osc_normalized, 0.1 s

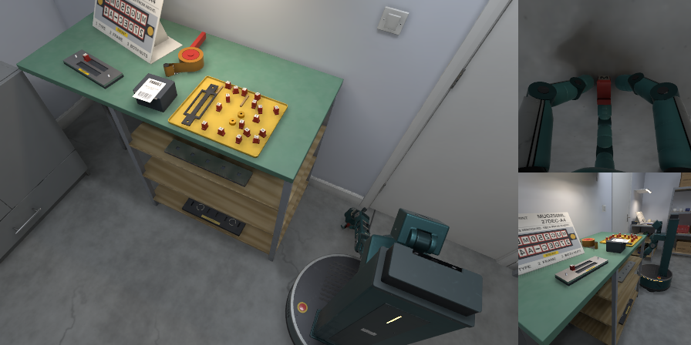R 549 69 18, -2 1 -100, -91 -40 1, 31, tips 0 -24 153, 20 12 153, -20 12 153. Base. Camera -494 321 1836, 54 18 -82, 39 -92 5

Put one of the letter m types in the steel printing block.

[0.000, 0.000, 0.000, 0.000, 0.000, 0.000, 0.59, 0.000, 0.000, 0.000, 0.000, 0.000, 0.000, 0.000, 0.000, 0.000, 0.000, 0.000, 0.000]
